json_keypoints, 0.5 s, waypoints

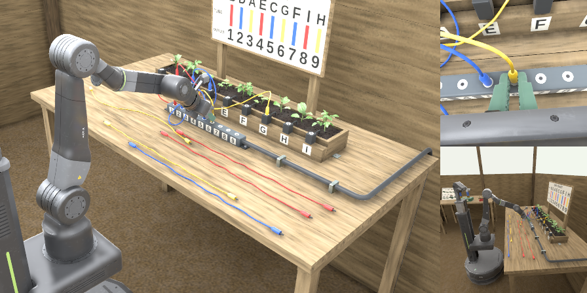R 636 -34 62, 71 1 -71, 1 -100 0, 11. Base. Camera -504 -1163 866, 63 59 -50, 70 -71 4
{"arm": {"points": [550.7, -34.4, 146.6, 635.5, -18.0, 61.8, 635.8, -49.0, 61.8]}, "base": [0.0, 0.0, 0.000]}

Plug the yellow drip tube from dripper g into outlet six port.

{"arm": {"points": [551.6, -34.1, 133.7, 635.4, -23.5, 47.9, 635.6, -43.5, 47.9]}, "base": [0.0, -0.1, 0.000]}
